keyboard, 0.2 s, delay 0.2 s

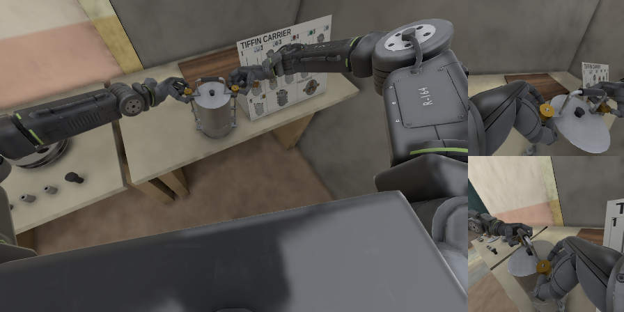R 1 423 466, -60 55 -59, -70 0 71, 17, tips 13 18 90, 14 61 91, 6 36 62, -8 34 55, -18 33 50. L -145 425 455, 83 54 11, 13 -1 -99, 18, tips 13 -18 91, 14 -61 91, 5 -37 61, -8 -34 56, -18 -33 50. Base. Camera 616, 0 89 45, 100 0 0

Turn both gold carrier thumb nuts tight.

R> q1 L> x1 thumb 1 1 -1
